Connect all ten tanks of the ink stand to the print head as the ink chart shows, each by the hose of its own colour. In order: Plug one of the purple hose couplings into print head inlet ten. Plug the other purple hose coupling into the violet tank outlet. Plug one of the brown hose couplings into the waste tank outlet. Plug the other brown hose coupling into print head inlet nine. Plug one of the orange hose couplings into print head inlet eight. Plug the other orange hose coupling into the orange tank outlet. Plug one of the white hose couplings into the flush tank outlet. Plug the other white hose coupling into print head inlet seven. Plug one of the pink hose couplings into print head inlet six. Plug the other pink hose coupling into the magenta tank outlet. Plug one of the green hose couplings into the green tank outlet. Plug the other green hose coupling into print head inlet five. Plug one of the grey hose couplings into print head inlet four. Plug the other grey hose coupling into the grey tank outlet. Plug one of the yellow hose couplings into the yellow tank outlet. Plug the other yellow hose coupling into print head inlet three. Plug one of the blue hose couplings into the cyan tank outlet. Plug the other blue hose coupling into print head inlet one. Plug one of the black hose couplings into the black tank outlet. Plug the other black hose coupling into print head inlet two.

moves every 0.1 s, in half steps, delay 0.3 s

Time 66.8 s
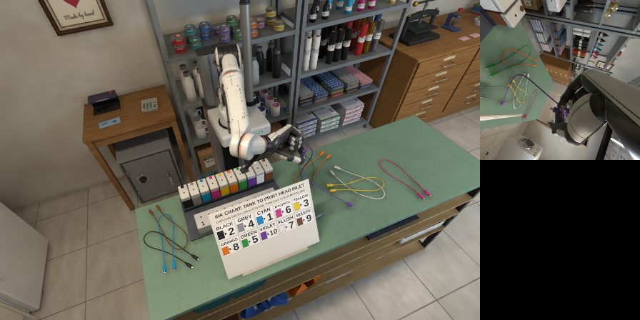C547 R549694432586548483514511598000t523553655i526579658m509564589r485561579l469559572e479625509

R430584529510492511500
R446590523508492510500
R462590516506494509500
R479584508505496508500
R491572504503496507500
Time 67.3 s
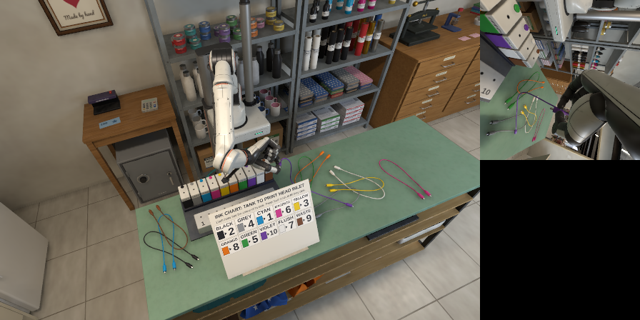C547 R527716441582556493506504600000t523553655i526579658m509564589r485561579l469559572e474628505

R497554501501498506500
R499540502501498506500
R498522503
Rt504524486i504477485
Rt504520489i504481488m500501499r500501499l500501499
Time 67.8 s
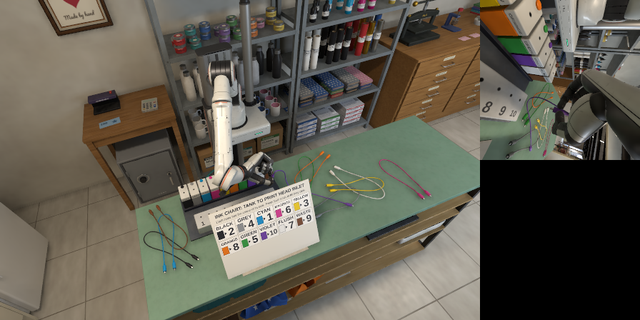C547 R522737443580560499501500600000t523553655i526579658m509564589r485561579l469559572e473636496

Rt503516492i503485491m500501498r500502498l500501498
Rt502513493i502487493r500501498l500501499
Rm499500500l501500500
R502498501t502513493m500500501r500499501l501499501
hold
